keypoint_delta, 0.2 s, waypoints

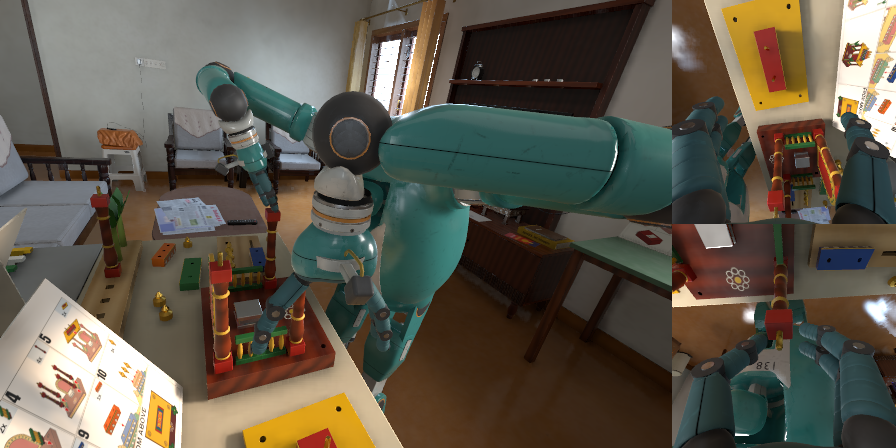R -126 257 711, 37 91 15, -39 0 92, 35, tips 0 -27 145, 12 25 147, -12 25 146. L 17 266 287, -1 100 -1, -97 -1 -23, 126, tips 0 74 145, 12 -73 147, -12 -73 147. Base. Camera 539, 5 38 92, 99 -12 0

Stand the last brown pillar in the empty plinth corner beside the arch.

R485463506501501462495502515t500488500i500514500m500514500 L500501500t500499500i500500500m500501500 B500500500
